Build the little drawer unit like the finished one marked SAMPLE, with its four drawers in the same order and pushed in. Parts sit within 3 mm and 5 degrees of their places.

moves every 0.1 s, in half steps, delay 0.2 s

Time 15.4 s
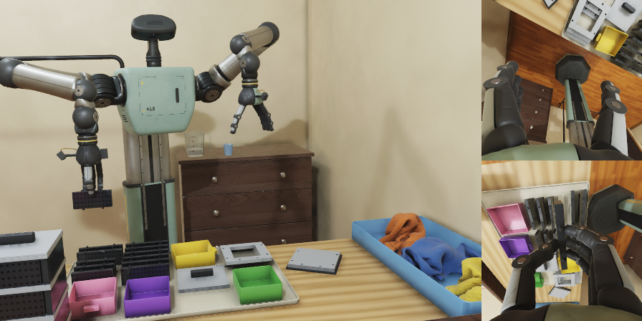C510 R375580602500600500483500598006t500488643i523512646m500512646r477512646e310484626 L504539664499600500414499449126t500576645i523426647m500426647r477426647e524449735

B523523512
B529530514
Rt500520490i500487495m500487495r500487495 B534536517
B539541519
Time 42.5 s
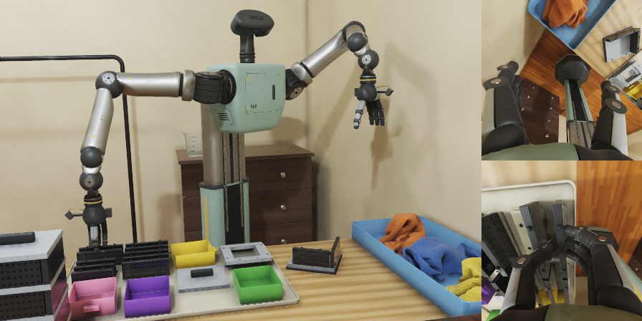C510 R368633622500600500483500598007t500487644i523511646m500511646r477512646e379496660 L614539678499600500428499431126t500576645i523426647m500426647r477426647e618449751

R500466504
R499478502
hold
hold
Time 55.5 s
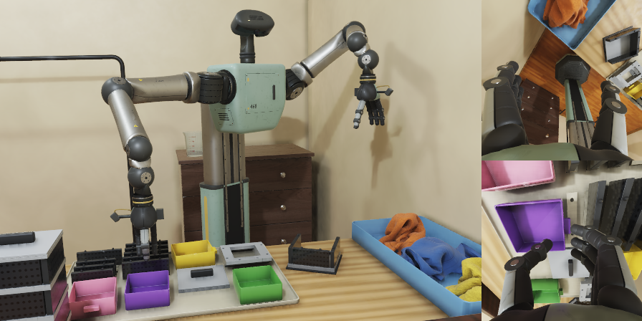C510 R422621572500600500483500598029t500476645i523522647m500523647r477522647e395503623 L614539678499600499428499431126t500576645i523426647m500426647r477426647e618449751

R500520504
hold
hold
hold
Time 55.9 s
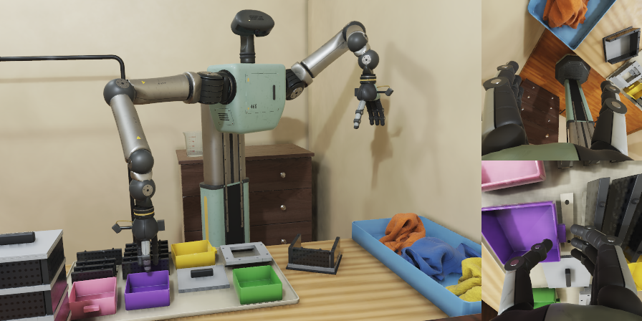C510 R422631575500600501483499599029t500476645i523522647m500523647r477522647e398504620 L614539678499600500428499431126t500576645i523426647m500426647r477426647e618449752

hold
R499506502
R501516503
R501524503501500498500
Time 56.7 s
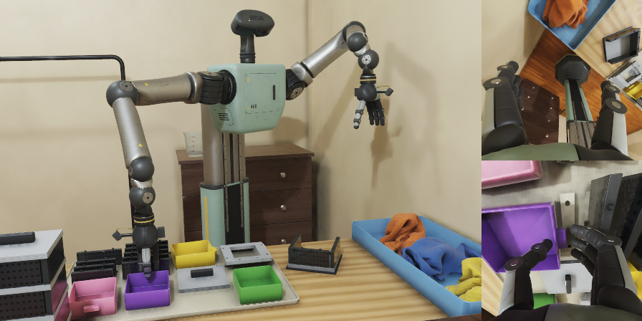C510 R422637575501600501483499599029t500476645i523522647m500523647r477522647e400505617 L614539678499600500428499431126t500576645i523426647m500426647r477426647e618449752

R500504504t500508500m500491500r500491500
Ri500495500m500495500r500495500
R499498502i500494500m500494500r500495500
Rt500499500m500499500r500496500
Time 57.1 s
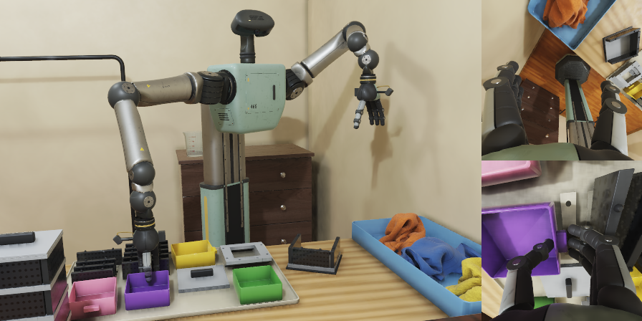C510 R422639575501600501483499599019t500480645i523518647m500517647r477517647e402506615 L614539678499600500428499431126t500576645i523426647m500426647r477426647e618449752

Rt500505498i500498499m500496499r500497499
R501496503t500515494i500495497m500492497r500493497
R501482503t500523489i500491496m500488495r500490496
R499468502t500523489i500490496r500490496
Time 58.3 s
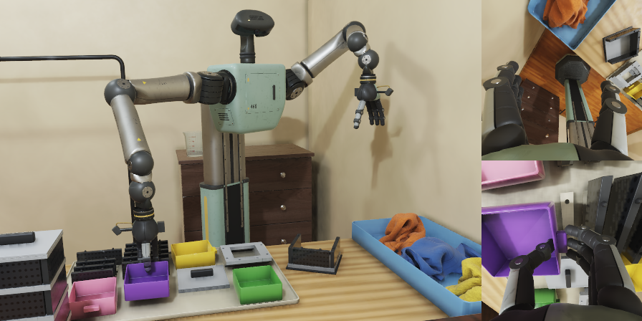C510 R422632575501600501483499599013t500484644i523514646m500515647r477513646e398504619 L614539678499600500428499431126t500576645i523426647m500426647r477426647e618449752

R515470510
R537460521
R559456529498502499500
R580458538500506500500
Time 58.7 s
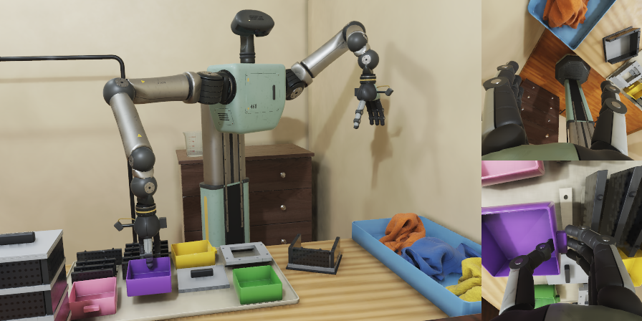C510 R424628576501600501483499599013t500484644i523514646m500515647r477513646e397503621 L614539678499600500428499431126t500576645i523426647m500426647r477426647e618449752

R589464542500510500500
R595472543498512499500
R595478543498512499500
R598482545500512500500
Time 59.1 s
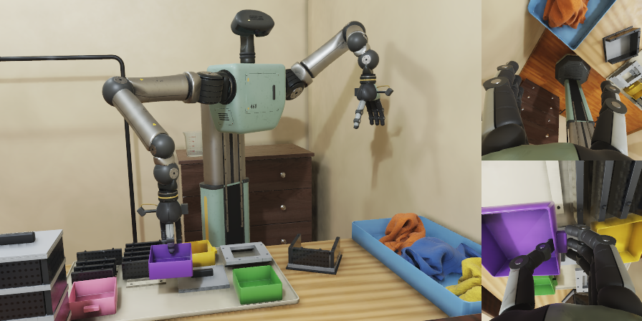C510 R441620584501600501489499599013t500484644i523514646m500515647r477513646e396502622 L614539678499600500428499431126t500576645i523426647m500426647r477426647e618449752

R598484545500510500500
R597484544501510498500
R596484546499512497500
R596482546498512499500
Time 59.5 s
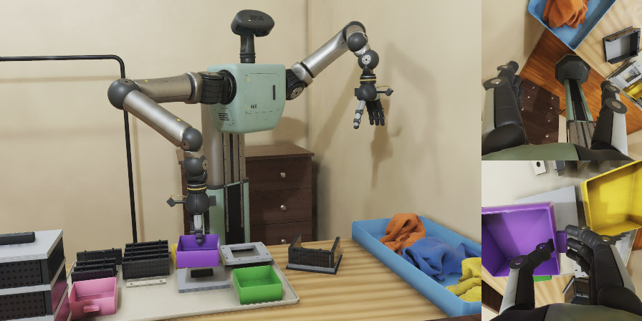C510 R463617593501600500497500600013t500484644i523514646m500515647r477513646e402504615 L614539678499600500428499431126t500576645i523426647m500426647r477426647e618449751

R596482546500510500500e575512444
R598482545500510500500e587510443
R598482542498512499500e594506446
R596484546500512500500
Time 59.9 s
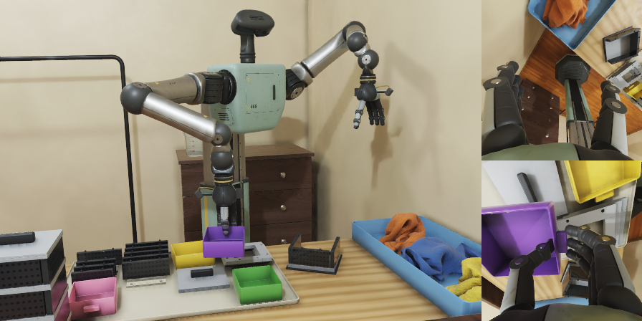C510 R483614602502600500505500600013t500484644i523514646m500515647r477513646e415507604 L614539678499600500428499431126t500576645i523426647m500426647r477426647e618449751

R596484546500512500500
R599484547498512499500
R596486546498512499500
R596486546500512500500e620502479
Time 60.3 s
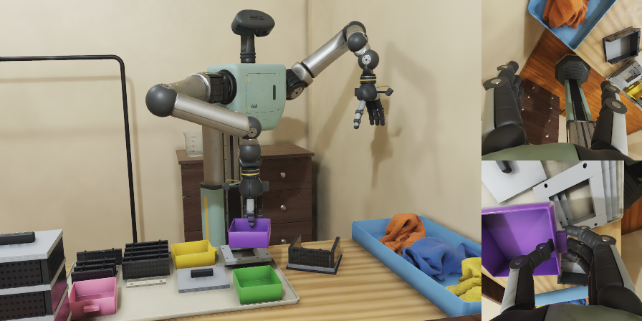C510 R502611610501600500513500599013t500484644i523514646m500515647r477513646e436509594 L614539678499600500428499431126t500576645i523426647m500426647r477426647e618449752

R596490546500510500500e625488487
R598496545498510499500e627488496
R598502546498512499500i500491498m500486495e626490507
R596508546498512499500e625490518
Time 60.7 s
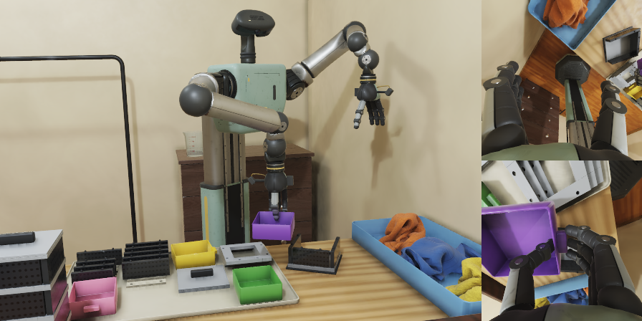C510 R526609621501600499522500598013t500484644i523514646m500515647r477513646e462509589 L614539678499600500428499431126t500576645i523426647m500426647r477426647e618449752

R595510543498512499500e616500527
R595514543500510500500e605514532
R589516542501510498500e592516535
R573516537t500521491m500487495
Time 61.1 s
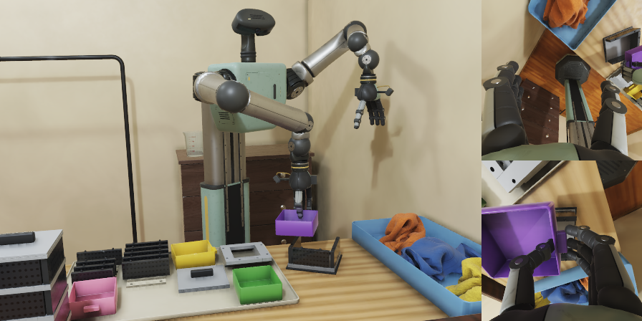C510 R547611630501600498531501595013t500484644i523514647m500515647r477513646e489508593 L615539678499600500428499431126t500576645i523426647m500426647r477426647e618448752

R555516525498502499500
R529522514
R508526506
R497518501t500519491i500492497m500488495r500491496
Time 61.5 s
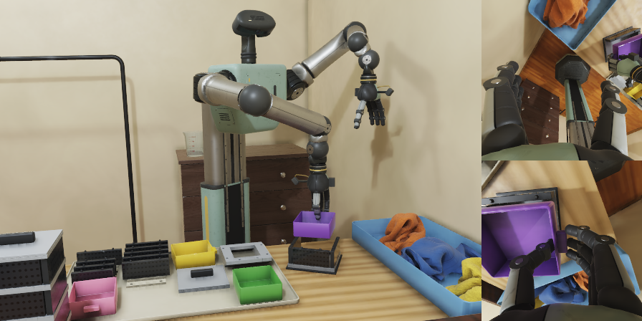C510 R562615637501600498534501594013t500484644i523514647m500515647r477513646e505511600 L615539678499600499428499431126t500576645i523426647m500426647r477426647e618449752

R496504498
Rt500518492i500493497r500491497
hold
hold
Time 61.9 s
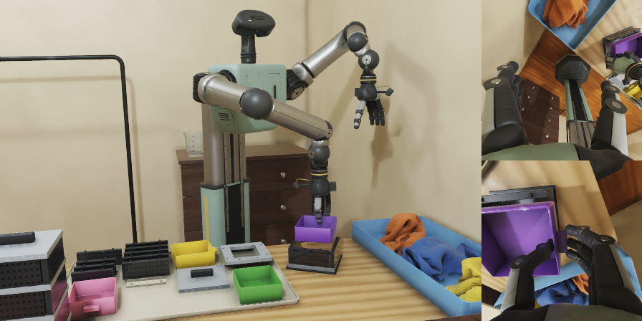C510 R562619637501600498534501594013t500483645i523514647m500515647r477513646e507514601 L615539678499600499428499431126t500576645i523426647m500426647r477426647e618449752

hold
R496498500
R494498499
hold
hold
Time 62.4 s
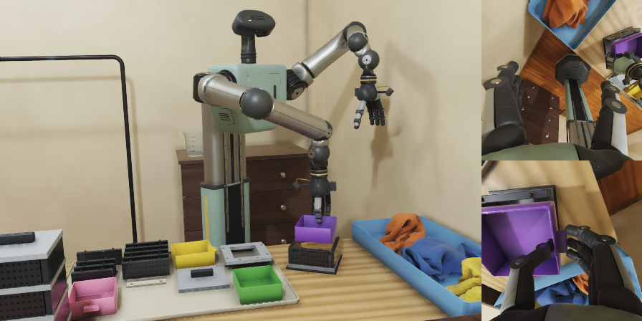C510 R562619637501600498534501594014t500483645i523514646m500515647r477513646e507514601 L615539678499600499428499431126t500576645i523426647m500426647r477426647e618449752

hold
R499508502499502502500
R499518502
R497522501
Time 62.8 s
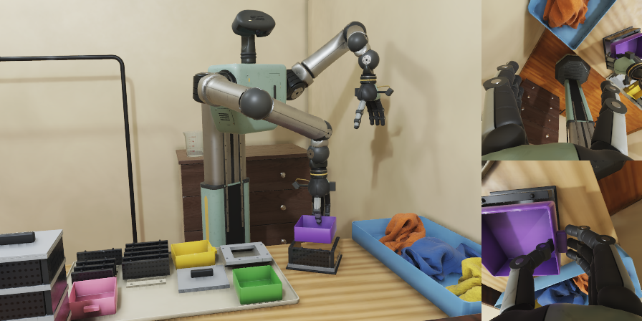C510 R562619637501600498534501594014t500483645i523514646m500515647r477513646e506514601 L615539678499600499428499431126t500576645i523426647m500426647r477426647e618449752

R497518501
R497518501
R497524501
R497536501
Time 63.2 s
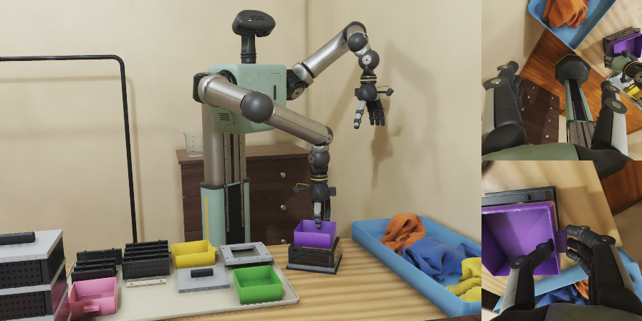C510 R562624637500600498535502594014t500483645i523514646m500515647r477513646e507517602 L615539678499600499428499431126t500576645i523426647m500426647r477426647e618449752

R500546500
R498544499
R496536496
R494522490
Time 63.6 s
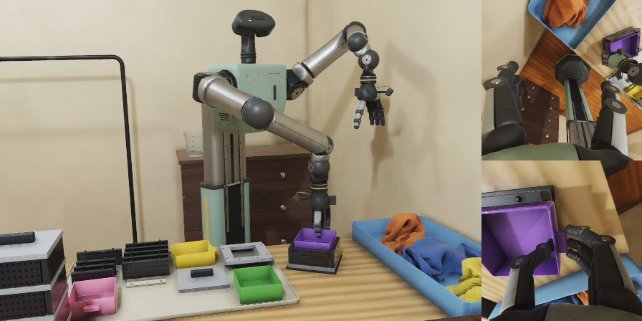C510 R562632637500600498535502594014t500483645i523514646m500515647r477513646e508522603 L615539678499600499428499431126t500576645i523426647m500426647r477426647e618449752

R493508487
R496502491
hold
R497498501
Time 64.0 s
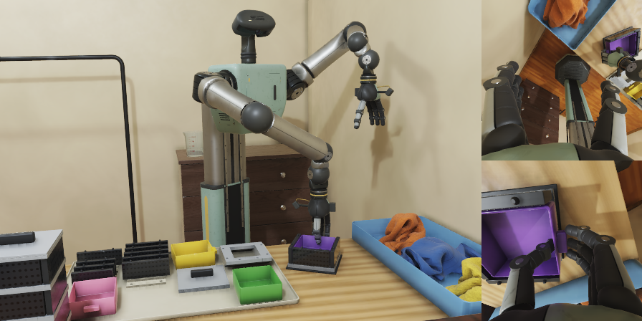C510 R561637635500600498535502594014t500483645i523514646m500515647r477513646e507525604 L615539678499600499428499431126t500576645i523426647m500426647r477426647e618449752

hold
Rt500514494i500495498m500491497r500493497
Rt500505498i500498499m500497499r500498499
R497496501t500499500i500501500m500501500r500501500
hold
Rt500499500i500501500m500501500r500501500
Ri500501500r500501500
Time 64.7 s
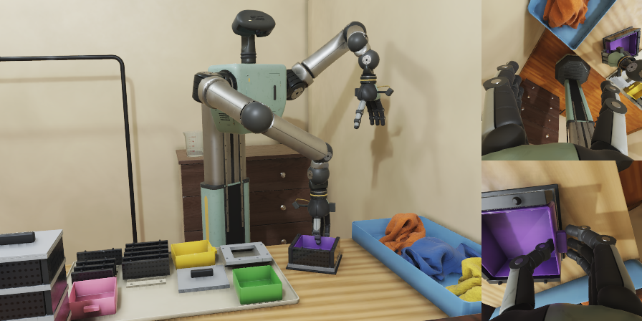C510 R561637634500600498535502594016t500482645i523515646m500516647r477514646e507525604 L615539678499600499428499431126t500576645i523426647m500426647r477426647e618449752

Rt500497500i500503500m500503500r500503500
Rt500493500i500506500m500507500r500508500
Rt500491500i500507500m500507500r500509500
Rt500494500i500506500m500506500r500507500
Rt500497500
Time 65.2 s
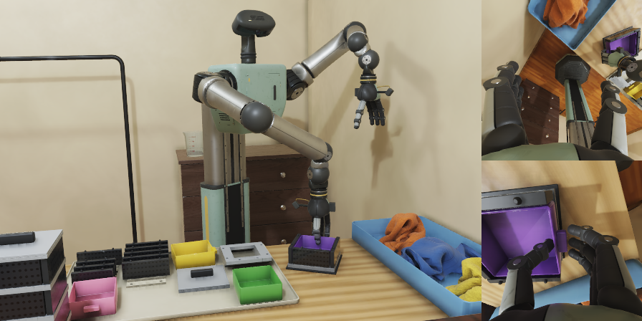C510 R561636634500600498535502594025t500478645i523519646m500520647r477519647e507525604 L615539678499600499428499431126t500576645i523426647m500426647r477426647e618449752

R499492502i500502500
R497476501t500499500i500502500m500502500r500501500
R490460497r500501500e495470488
R470446487
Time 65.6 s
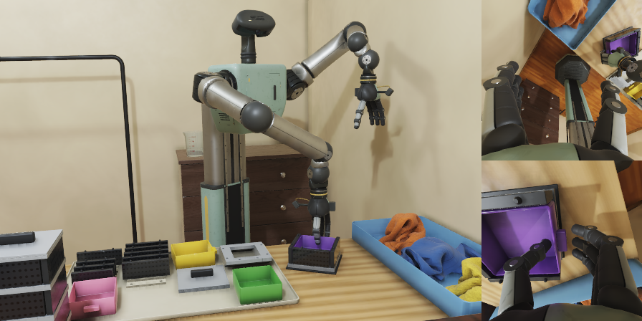C510 R561635635500600498535502594033t500474645i523524646m500524647r477524647e507524603 L615539678499600499428499431126t500576645i523426647m500426647r477426647e618449752

R449438477502496501500
R433434469503490499500
R420442462503482499500
R410468457504474500500
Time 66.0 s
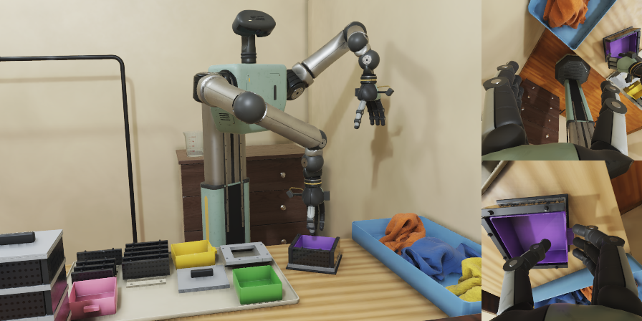C510 R555625632500600498534502594035t500473645i523525646m500526647r477525647e501517598 L615539678499600499428499431126t500576645i523426647m500426647r477426647e618449752

R404496454506472501500
R399510452506472501500e395488481
R399516452504472500500
R399518452504470500500
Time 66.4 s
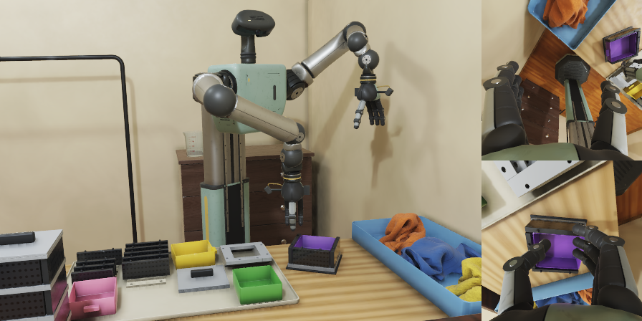C510 R534618622501600502515498599035t500473645i523525646m500526647r477525647e479510591 L614539678499600499428499431126t500576645i523426647m500426647r477426647e618449752

R401522453506470501500
R402524454505472503500
R407526458504474502500e423496511
R424524464502482501500
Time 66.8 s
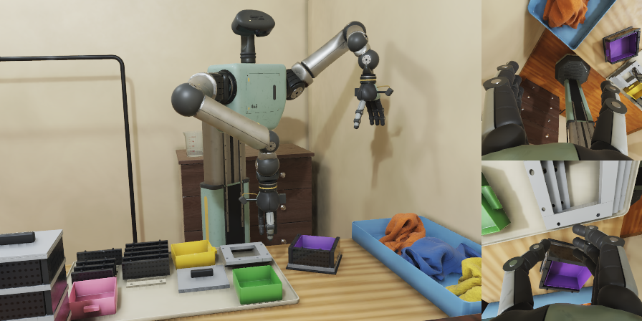C510 R513623611500600507493493600035t500473645i523525646m500526647r477525647e456509590 L614539678499600499428499431126t500576645i523426647m500426647r477426647e618449752

R445522472500492500500
R469526487e478522509
R488526496
R497516501
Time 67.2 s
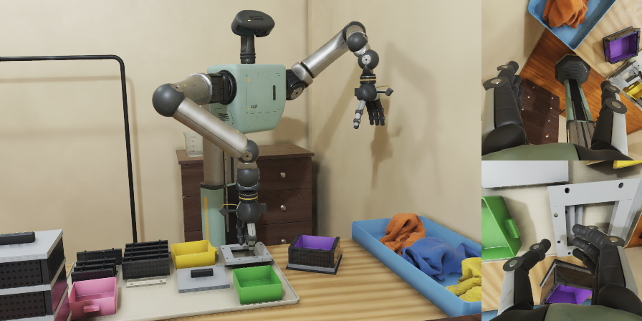C510 R498628603499600508482492598035t500473645i523525646m500526647r477525647e442509592 L614539678499600500428499431126t500576645i523426647m500426647r477426647e618449752

hold
hold
hold
hold
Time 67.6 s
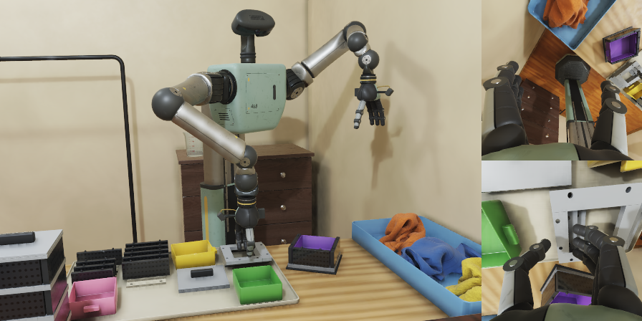C510 R497632603499600508483492598035t500473645i523525646m500526647r477525647e441512593 L614539678499600500428499431126t500576645i523426647m500426647r477426647e618449752

hold
R501498503
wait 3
R502514505
R502528505
R500532504
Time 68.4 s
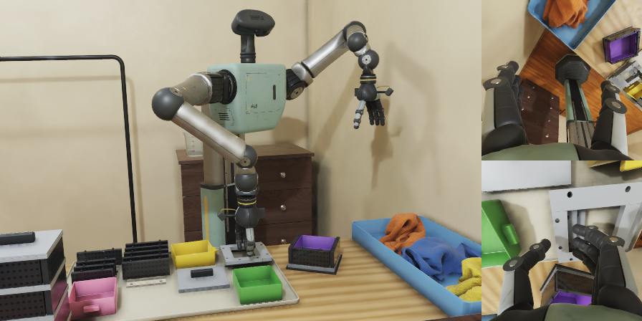C510 R498632603499600508483492598035t500473645i523525646m500526647r477525647e441512593 L614539678499600500428499431126t500576645i523426647m500426647r477426647e618449752

R501528503t500502500i500498500m500497500r500498500
R501518503t500506500i500495500m500494500r500495500
R499508502
Rt500506500i500495500m500494500r500495500
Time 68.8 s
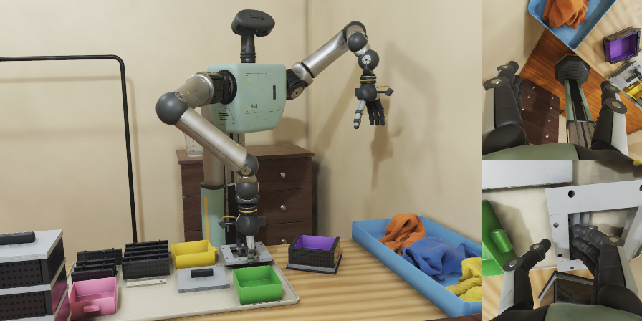C510 R498639604499600508483492598034t500473645i523525646m500525647r477525647e444515592 L614539678499600500428499431126t500576645i523426647m500426647r477426647e618449752

Rt500506500i500495500m500494500r500495500
Rt500505500i500495500r500495500
Rt500505498i500498499m500497498r500498499
R499496502t500514494i500494498m500493497r500494497
R499484502t500522490i500491496m500489495r500490496
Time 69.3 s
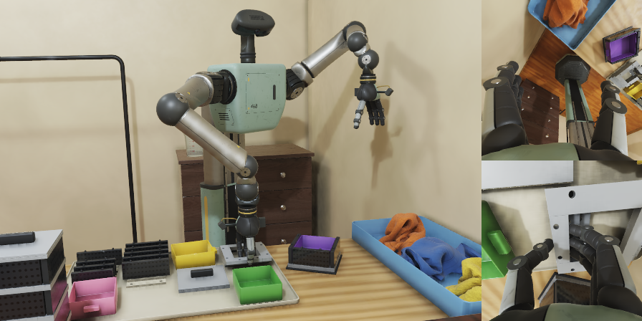C510 R498639604499600508483492598023t500478646i523519647m500519647r477519647e444516593 L614539678499600500428499431126t500576645i523426647m500426647r477426647e618449752

R501468503t500519492i500491497m500490497
R501462503t500520491i500490496m500488496
R499466502t500520491i500489496r500489496
R499478502t500521491m500487496r500488496
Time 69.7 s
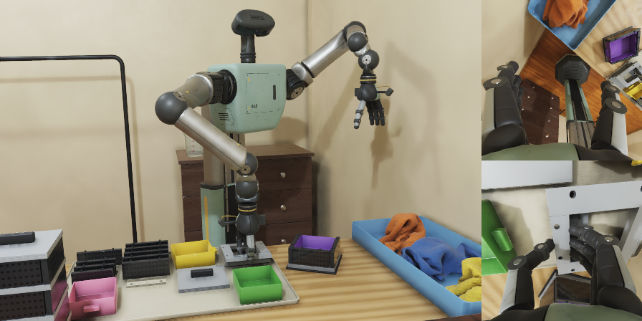C510 R498636604499600508483492598021t500481644i523519646m500519647r477519646e443514593 L614539678499600500428499431126t500576645i523426647m500426647r477426647e618449752

Rm500487495
R499498502502500501500i500488496
hold
hold
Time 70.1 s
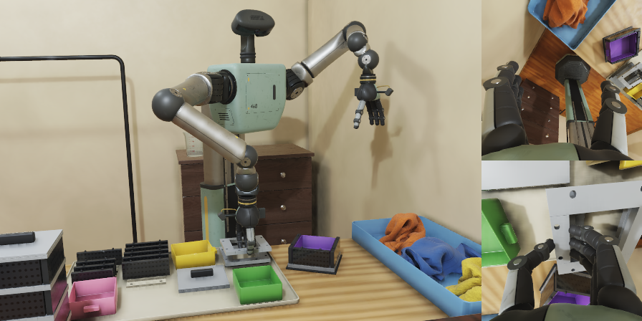C510 R498632604499600508483492598020t500481644i523519646m500519647r477519646e441513593 L614539678499600500428499431126t500576645i523426647m500426647r477426647e618449752

R505484503
R515470501
R538462499500508500500
R562458497502518501500
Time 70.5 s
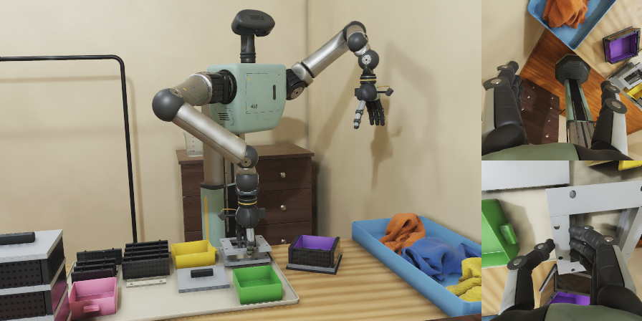C510 R498632604499600508483492598020t500481644i523519646m500519647r477519646e441512593 L614539678499600500428499431126t500576645i523426647m500426647r477426647e618449752

R579452495504526500500e561484486
R586448494504528500500
R590448494502530501500
R589456495502530501500
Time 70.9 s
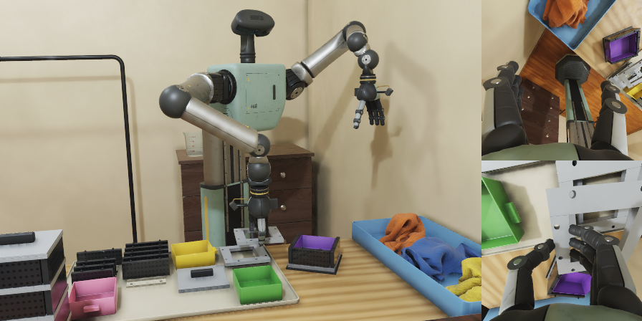C510 R510622603500600510494490599020t500481644i523519646m500519647r477519646e449509591 L614539678499600500428499431126t500576645i523426647m500426647r477426647e618449752

R582474496503528499500
R579492495503524499500
R583512495503526499500
R588524495503526499500
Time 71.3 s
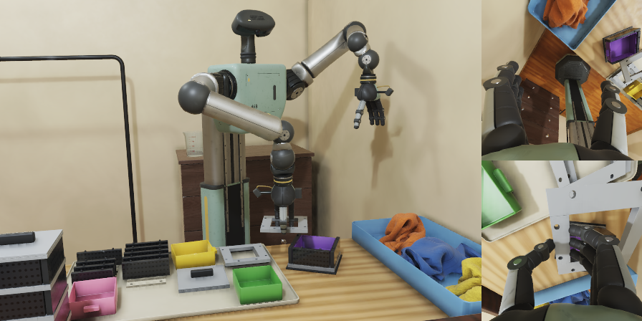C510 R529614601502599511516489598020t500481644i523519646m500519647r477519646e463508589 L615539678499600500428499431126t500576645i523426647m500426647r477426647e618449752

R574528495502518501500
R557526497
R530526499e539512511
R509526500499500497500
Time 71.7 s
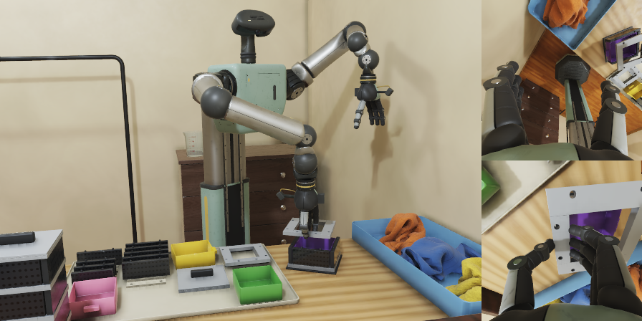C510 R547619600503599513532487594020t500481644i523519646m500519647r477519646e479512591 L615539678499600500428499431126t500576645i523426647m500426647r477426647e618449752

R500516500
hold
hold
hold
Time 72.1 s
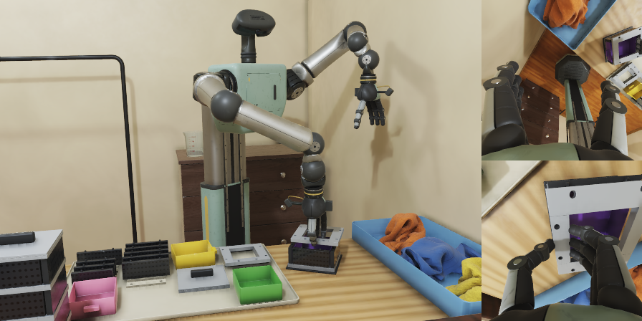C510 R551624599504599512533487594020t500481644i523519646m500519647r477519646e484515592 L615539678499600499428499431126t500576645i523426647m500426647r477426647e618449752

R494504504
R486508506
R486510506
R488510505
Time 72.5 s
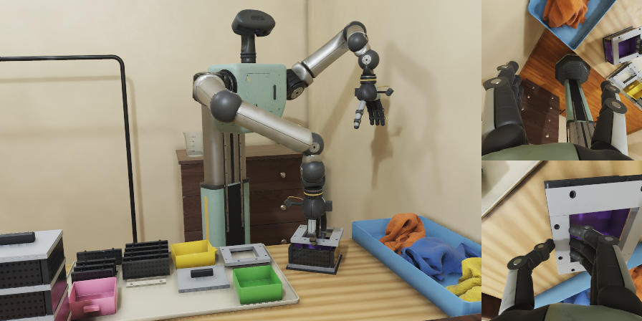C510 R551624599504599512533487594020t500481644i523519646m500519647r477519646e484515592 L615539678499600500428499431126t500576645i523426647m500426647r477426647e618449752

R494510504
R497510501
R500510500
R499510502
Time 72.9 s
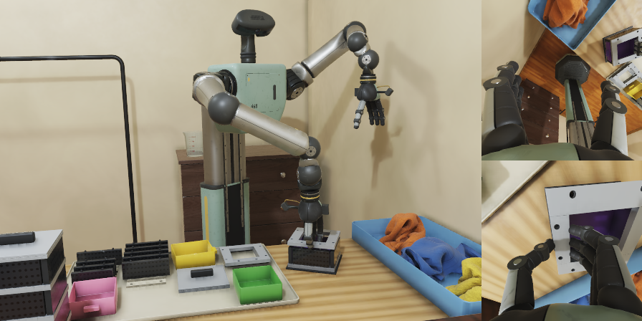C510 R549627600504599512533487594020t500481644i523519646m500519647r477519646e482517592 L614539678499600500428499431126t500576645i523426647m500426647r477426647e618449752

R498506504
hold
hold
hold
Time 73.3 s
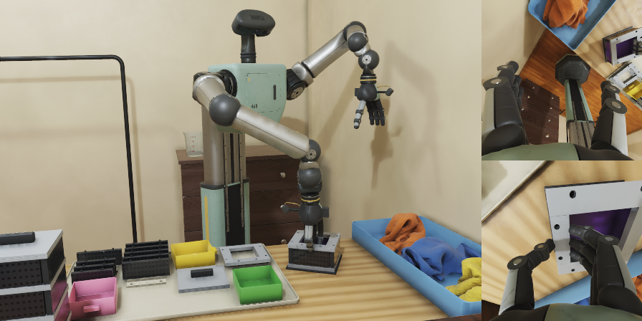C510 R549629600504599512533487594020t500481644i523519646m500519646r477519646e483518592 L615539678499600499428499431126t500576645i523426647m500426647r477426647e618449752

Rt500511496i500494498m500493498r500494498
R497500501t500499500i500499500m500499500r500499500
Ri500501500m500501500r500501500
hold
Rt500499500i500501500m500501500r500501500
Ri500501500m500501500r500501500
Rt500495500i500505500m500505500r500505500
R499498502t500491500i500508500m500508500r500507500
Ri500506500m500507500
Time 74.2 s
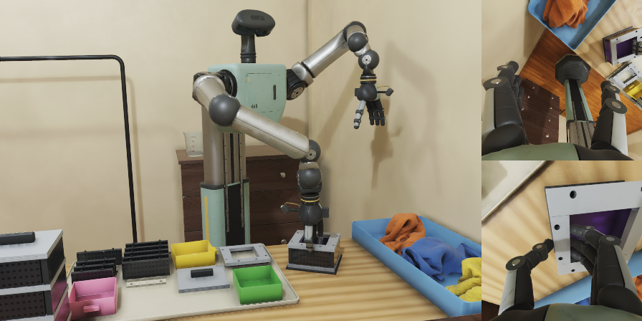C510 R549629600504599512533487594025t500478644i523521647m500521647r477521647e483518592 L615539678499600500428499431126t500576645i523426647m500426647r477426647e618449752

Rt500495500m500504500
R499496502t500501500i500498500m500497500r500498500
R498484504t500506501i500494500m500493500r500494500
R495468502t500510500i500490500r500490500
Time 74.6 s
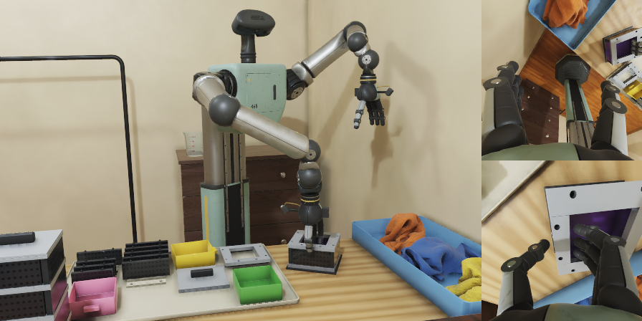C510 R549629600504599512533487594040t500471645i523527647m500528647r477527647e483518592 L615539678499600499428499431126t500576645i523426647m500426647r477426647e618449752

R478462500t500505500i500495500m500494500r500495500
R456464498t500505500i500495500m500494500r500495500
R429468498498496499500t500503499i500499499m500498499r500499499
R410470497498492499500t500509497i500495498m500495498r500495498
